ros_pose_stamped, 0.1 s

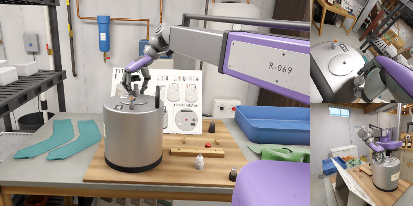R 620 456 247, 0 0 -100, -38 92 0, 28, tips 15 26 122, 24 69 123, 6 69 122, -8 31 79, -18 32 70. Base. Camera -218 324 490, 94 7 -32, 8 -100 3
pose: {position: {x: 0.6201, y: 0.4562, z: 0.2469}, orientation: {x: 0.194, y: -0.981, z: -0.001, w: 0.002}}
gripper: {position: 0.0280}
thumb: {thumb_x: 0.0152, thumb_y: 0.0257, thumb_z: 0.1219}
index: {index_x: 0.0235, index_y: 0.0689, index_z: 0.1231}
middle: {middle_x: 0.0064, middle_y: 0.0685, middle_z: 0.1225}
ring: {ring_x: -0.0083, ring_y: 0.0310, ring_z: 0.0786}
little: {little_x: -0.0178, little_y: 0.0322, little_z: 0.0702}
base: {forward: 0.0000, left: 0.0000, turn_left: 0.000}

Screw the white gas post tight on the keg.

pose: {position: {x: 0.6206, y: 0.4564, z: 0.2465}, orientation: {x: 0.194, y: -0.981, z: -0.001, w: 0.004}}
gripper: {position: 0.0226}
thumb: {thumb_x: 0.0152, thumb_y: 0.0297, thumb_z: 0.1219}
index: {index_x: 0.0235, index_y: 0.0649, index_z: 0.1231}
middle: {middle_x: 0.0064, middle_y: 0.0655, middle_z: 0.1225}
ring: {ring_x: -0.0083, ring_y: 0.0309, ring_z: 0.0781}
little: {little_x: -0.0177, little_y: 0.0324, little_z: 0.0708}
base: {forward: 0.0000, left: -0.0002, turn_left: 0.000}
